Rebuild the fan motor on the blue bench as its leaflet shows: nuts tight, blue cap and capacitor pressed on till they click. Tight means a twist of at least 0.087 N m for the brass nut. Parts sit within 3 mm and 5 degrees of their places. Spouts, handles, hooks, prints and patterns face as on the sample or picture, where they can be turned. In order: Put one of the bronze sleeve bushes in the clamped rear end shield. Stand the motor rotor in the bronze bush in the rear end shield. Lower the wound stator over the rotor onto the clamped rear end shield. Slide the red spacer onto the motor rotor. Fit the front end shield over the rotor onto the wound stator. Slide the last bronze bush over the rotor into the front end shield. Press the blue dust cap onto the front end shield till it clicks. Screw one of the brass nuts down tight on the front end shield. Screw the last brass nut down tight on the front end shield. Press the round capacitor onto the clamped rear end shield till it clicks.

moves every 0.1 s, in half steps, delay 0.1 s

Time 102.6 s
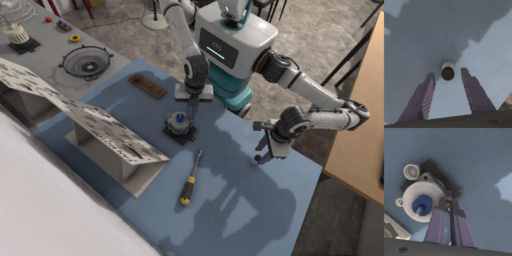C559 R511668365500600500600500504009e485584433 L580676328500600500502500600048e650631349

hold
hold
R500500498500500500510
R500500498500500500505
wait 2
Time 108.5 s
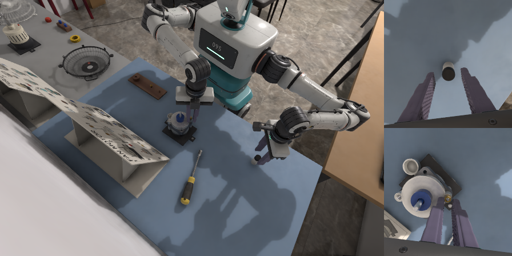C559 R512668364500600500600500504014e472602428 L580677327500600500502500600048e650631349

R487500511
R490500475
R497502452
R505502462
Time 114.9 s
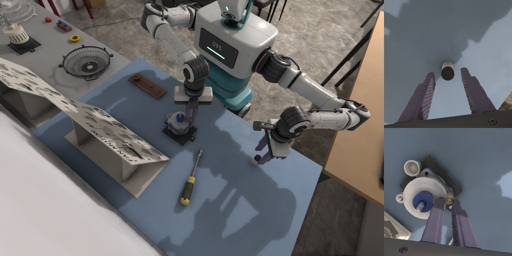C559 R511668362500600501600500504014e473603427 L580676328500600500502500600048e650630349

R503500546
R495500538
R487498511
R487500476
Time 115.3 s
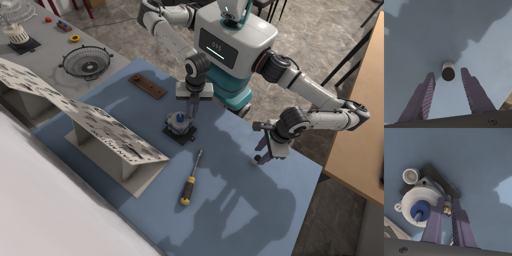C559 R511669368499600499600501504014e469601430 L580676328500600500502500600048e650630349

R497502454
R505502460
R512502486
R511500523
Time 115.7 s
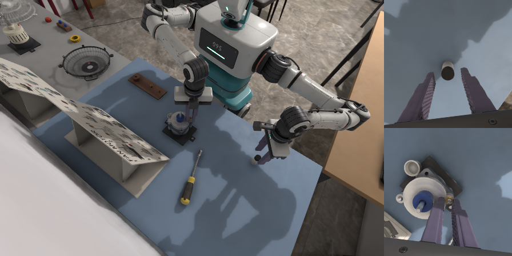C559 R511668362501600501600499504014e473603427 L580677327500600500502500600048e650630349

R503498546
R495498538
R487498513
R487500476
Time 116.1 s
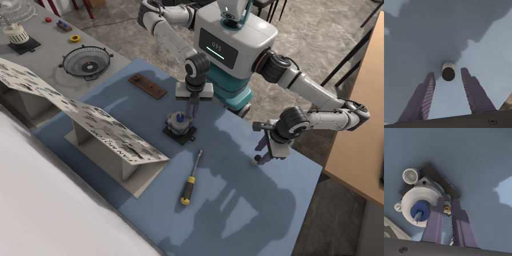C559 R511668368500600500600500504014e469602430 L580676328500600500502500600048e650630349

R497502454
R505502460
R512502486
R511500523
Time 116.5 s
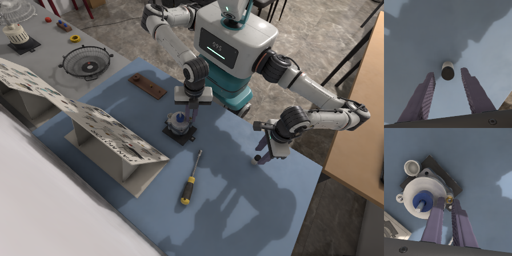C559 R511668362501600501600499504014e473603427 L580677327500600500502500600048e650630349

R502498544
R495500538
R487500513
R487500478
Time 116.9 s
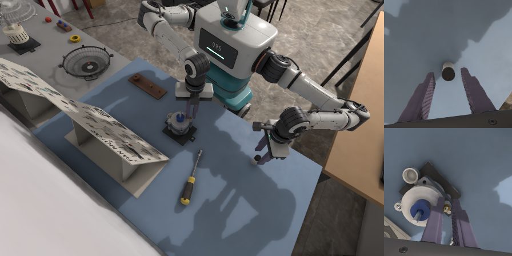C559 R511669368500600500600500504014e469602430 L580676328500600500502500600048e650630349

R495500462
R497500477
R501502502
R502500511
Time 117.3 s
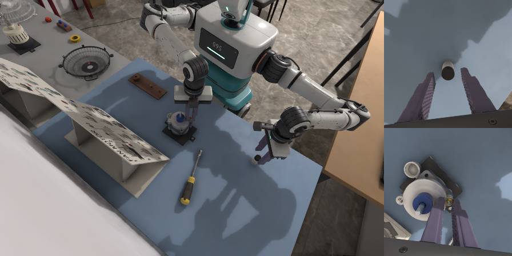C559 R511668364501600501600499504014e472603428 L581677327500600500502500600048e650630349

hold
hold
hold
R500502500500472500500
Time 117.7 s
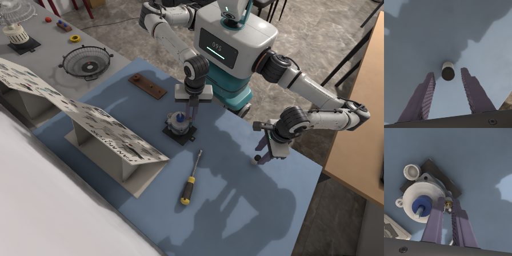C559 R511668365500600500600500504014e471603429 L580676327500600500502500600048e650630349

R500502500500444500500
R500502500500434500500
R500500500500438500500
R500500500500464500500
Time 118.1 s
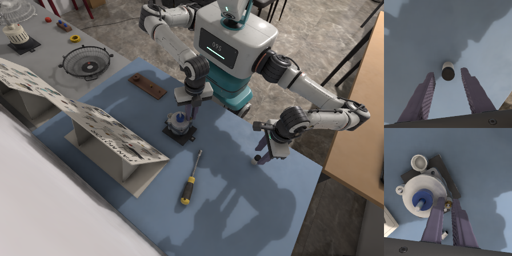C559 R511669365500600500593500537014e470605428 L580676327500600500502500600048e650630349

R500500500500488500500
hold
R500500500500500500486
hold
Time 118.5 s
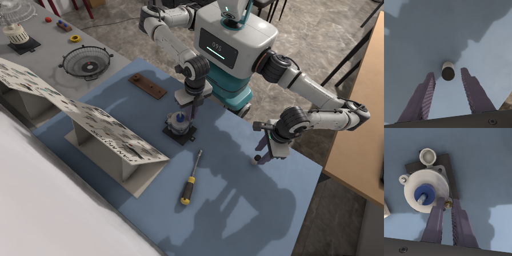C559 R511669365500600500585500552014e470605428 L580676328500600500502500600048e650630349

hold
hold
hold
hold
R500500500500508500500
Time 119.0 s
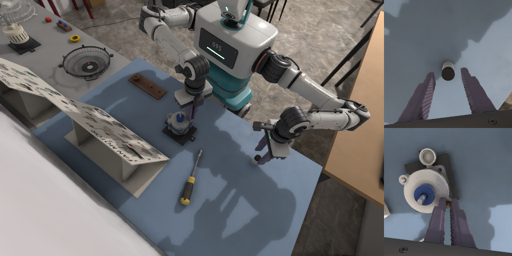C559 R511669365500600500585500552009e470605428 L580676328500600500502500600048e650630349

R500500500500544500500
R500500500500582500500
R500500500500600500500e509476506
R500500500500596500500
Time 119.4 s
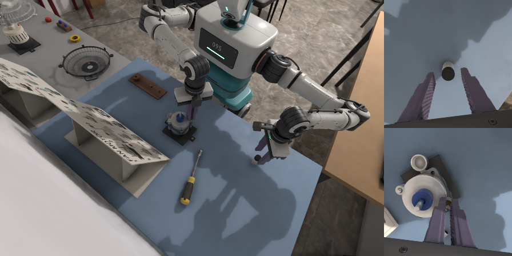C559 R511669365500600500597500522009e470604428 L580676328500600500502500600048e650630349

R500500500500562500500
hold
hold
hold
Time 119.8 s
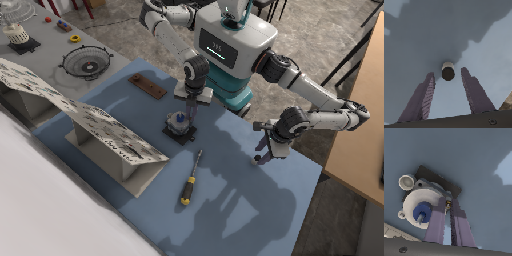C559 R511669365500600500597500477010e472601429 L580676328500600500502500600048e650631349

R498500500500502500510
R498500500500502500506
hold
hold
R500488500
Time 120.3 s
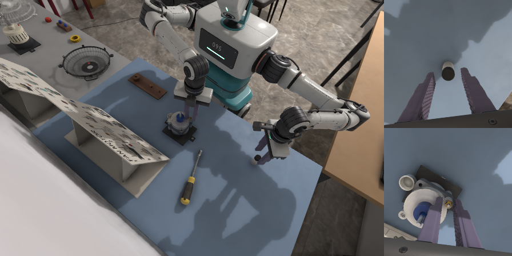C559 R511669365500600500597500476020e472601429 L580676328500600500502500600048e650631349

R502468500
R498458508500494500500
R493458521500482500500
R483466543500464500500
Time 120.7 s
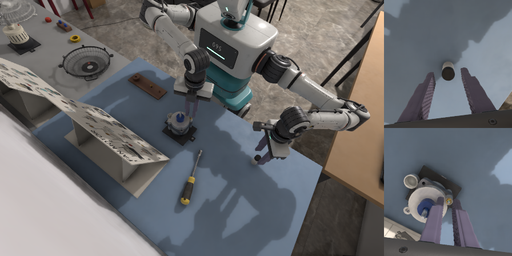C559 R511662366500600500598500480016e472598430 L580677327500600500502500600048e650631349

R470482567500442500500
R460498583500428500510
R454508588502422500500
R451512585502420500500
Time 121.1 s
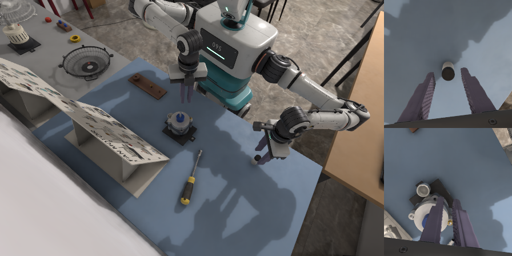C559 R504659382500600499597500525018e461597440 L580676328500600500502500600048e650631349

R447516582502420500500
R442520579502420500500
R439524576502420499500
R435526573502422500500
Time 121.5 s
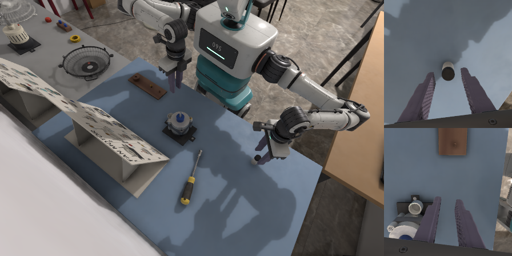C559 R492662400500600499564501577026e446604456 L580676328500600500502500600048e650631349

R432528570502422500500e456542582
R427532565504420501500e463540584
R424538560502420500500e471544586
R425544556502424500500
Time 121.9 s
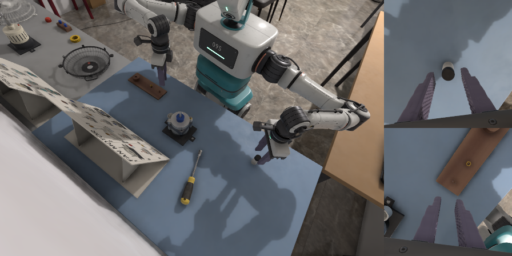C559 R477669415500600500508500600026e436613475 L580676328500600500502500600048e650631349

R428548551501430502500
R442548535501446502500 L500500500
R464542520502468500500
R484530508502484500500
